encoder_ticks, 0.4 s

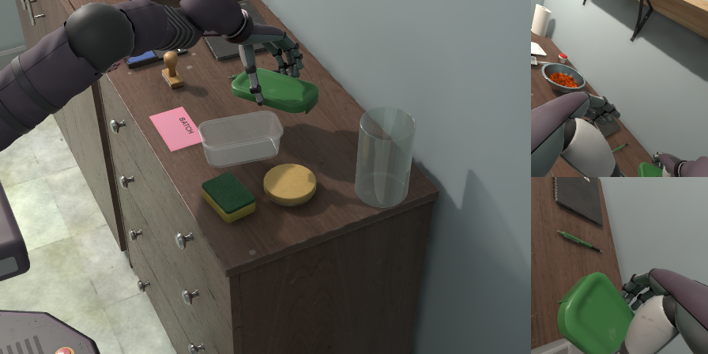R joints 0 51 26 95 -99 40 45, 737 -35 106, 17 -39 -91, 83 56 -8, 92, tips 16 -9 140, 21 97 141, 4 98 141, -12 93 136, -27 94 121. L joints -18 -23 3 145 72 -30 2, 471 159 326, 74 -56 -38, -57 -82 9, 114, tips 15 24 137, 21 -109 141, 4 -109 141, -13 -110 136, -28 -111 118. Torso joints 537. Camera 114 -1299 1147, 32 67 -67, 90 -44 -1
2050,2631,2342,3124,920,2504,2558,92,16,-9,140,21,97,141,4,98,141,-12,93,136,-27,94,121,1848,1785,2079,3700,2865,1710,2066,114,15,24,137,21,-109,141,4,-109,141,-13,-110,136,-28,-111,118,537

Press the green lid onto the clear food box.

2128,2557,2380,3243,944,2384,2369,77,16,25,141,20,78,140,4,85,140,-12,93,136,-27,95,121,1849,1785,2080,3699,2868,1710,2063,114,15,24,137,21,-109,141,4,-109,141,-13,-110,136,-28,-111,118,536
